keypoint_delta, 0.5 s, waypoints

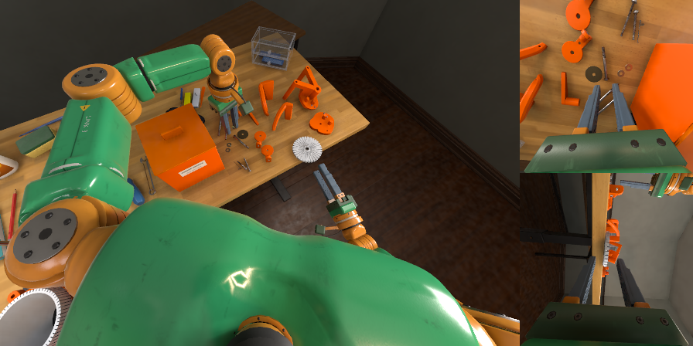R 183 496 219, -36 -1 93, 1 -100 0, 40. L -89 454 352, -3 100 3, -68 0 -73, 22. Camera 502, 0 92 40, 100 0 0

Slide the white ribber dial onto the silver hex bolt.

R486501543 L501534501504501500498501494
